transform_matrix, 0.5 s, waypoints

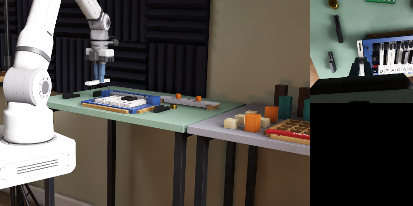R 494 256 867, 0 -1 -100, 25 -97 1, 11. Base. Camera -552 -1255 1119, 65 73 -18, 75 -66 3
matrix: 0.969 0.246 0.001 0.494 0.246 -0.969 -0.011 0.256 -0.002 0.011 -1.000 0.867; gripper: 0.011
base: 0.000 0.000 0.000

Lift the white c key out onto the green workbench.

matrix: 0.969 0.247 0.001 0.514 0.247 -0.969 -0.007 0.356 0.000 0.007 -1.000 0.841; gripper: 0.008
